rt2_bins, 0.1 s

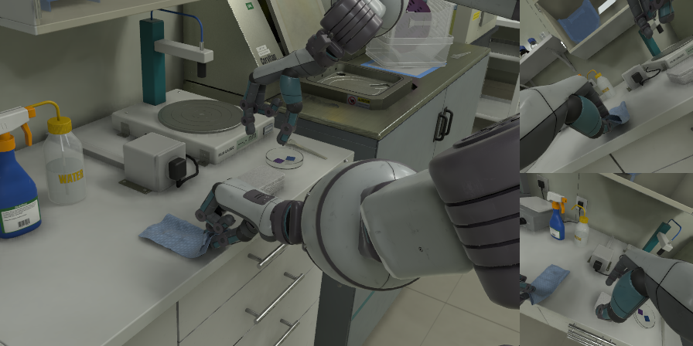R 620 157 161, 2 21 -98, 100 -8 1, 31, tips 21 22 154, 22 93 155, 9 54 93. L 607 363 45, 57 -4 -82, -82 7 -57, 0, tips 21 -46 154, 25 -65 155, 9 -55 83. Camera 166 1067 594, 40 -79 -46, -88 -48 5

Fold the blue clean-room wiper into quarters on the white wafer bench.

0 128 128 128 128 128 128 189 128 128 128 128 128 128 128 128 128 136 127 133 129 139 128 255 128 128 128 128 128 128 128 127 127
